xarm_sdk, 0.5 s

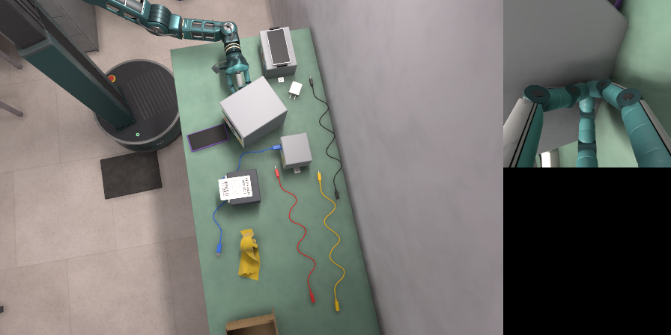R 450 -499 52, -22 -80 -55, 14 53 -84, 0, tips 0 -5 147, 5 3 152, -5 3 150. Base. Camera 244 -981 1253, 9 17 -98, 89 -46 0
arm.set_servo_cartesian([449.7, -499.4, 51.7, -123.4, -0.4, 164.6])
arm.set_gripper_position(0)
arm.move_thumb(0.0, -5.1, 147.3)
arm.move_index(4.8, 2.8, 151.7)
arm.move_middle(-4.8, 2.8, 149.8)
base.move(0.0, 0.0, 0.0)

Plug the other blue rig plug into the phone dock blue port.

arm.set_servo_cartesian([447.0, -511.8, 52.7, -123.0, 0.0, 164.4])
arm.set_gripper_position(334)
arm.move_thumb(0.0, 24.9, 123.5)
arm.move_index(-38.2, -22.2, 99.0)
arm.move_middle(38.0, -22.1, 101.3)
